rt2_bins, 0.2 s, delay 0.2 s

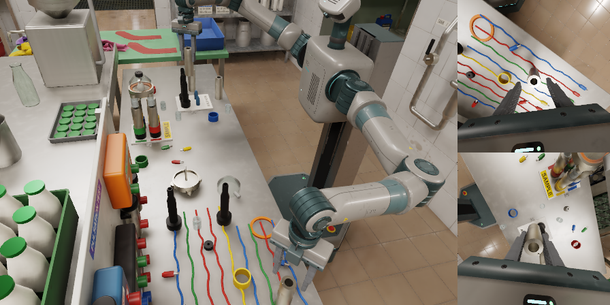R 619 -304 302, -1 1 -100, 88 -47 -1, 42. L 463 751 160, 0 0 -100, -71 71 0, 68. Base. Camera 717 1108 888, -17 -75 -64, -98 19 4

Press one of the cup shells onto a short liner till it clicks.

0 132 120 121 128 128 123 196 128 128 128 128 128 128 120 128 128 128
